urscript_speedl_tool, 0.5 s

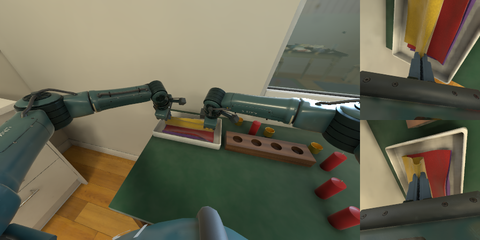R 140 396 465, 12 89 45, -25 46 -85, 2. L -56 395 524, 13 88 45, -23 47 -85, 2. Base. Camera 482, 0 62 78, 100 0 0

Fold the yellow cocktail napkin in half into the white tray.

speedl(in_tool([0.000, 0.049, 0.006, 0.02, 0.01, -0.01]), a=5) # right
rq_move(242) # right
speedl(in_tool([-0.001, 0.050, 0.007, 0.03, 0.00, 0.00]), a=5) # left
rq_move(242) # left
set_base([0.000, 0.000, 0.000])
